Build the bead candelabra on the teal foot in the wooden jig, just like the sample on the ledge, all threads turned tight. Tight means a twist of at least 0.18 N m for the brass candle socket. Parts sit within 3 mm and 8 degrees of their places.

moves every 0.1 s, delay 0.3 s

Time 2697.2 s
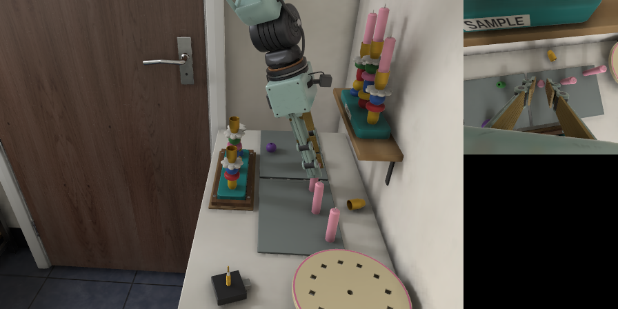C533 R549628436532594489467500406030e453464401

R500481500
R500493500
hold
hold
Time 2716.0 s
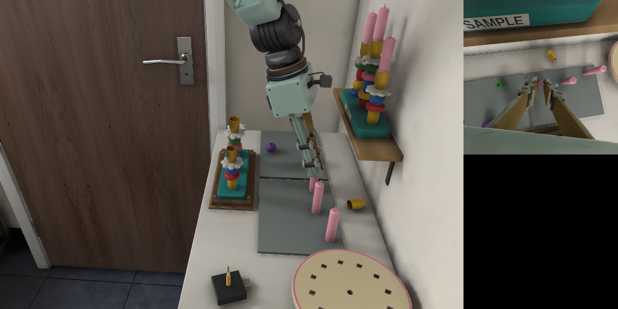C533 R549628436532594488466500406018e453464401

hold
hold
hold
hold
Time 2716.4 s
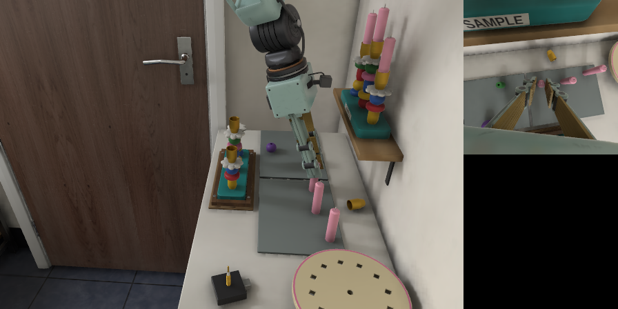C533 R549628436532594488466500406030e453464401

hold
hold
hold
hold
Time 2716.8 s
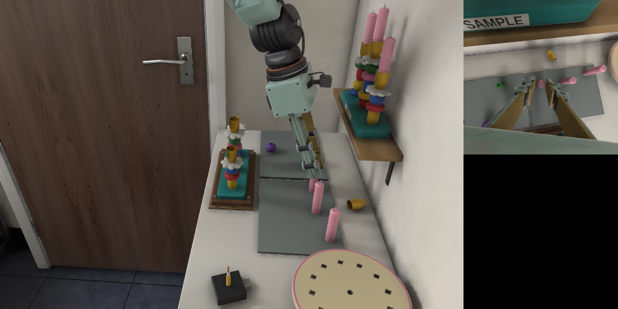C533 R549628436532594488466500406030e453464401

hold
hold
hold
R500483500
R500467500500500500506
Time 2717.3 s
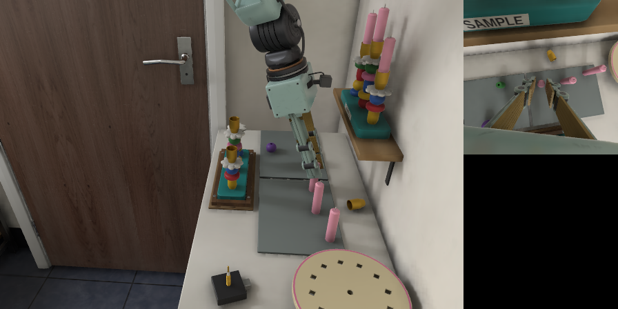C533 R549628436532594488466500406030e453464401

R499466500
R501480500
R501493500
hold
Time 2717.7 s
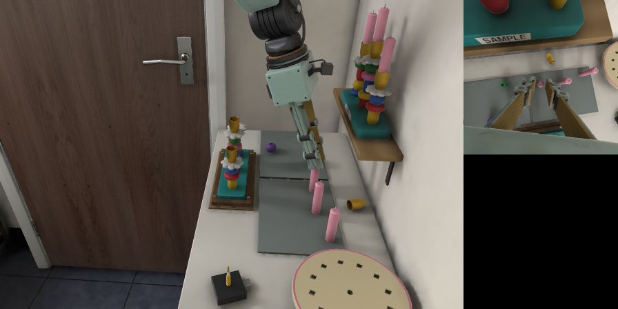C533 R549617436533594489467501406033e449457399

hold
hold
hold
hold
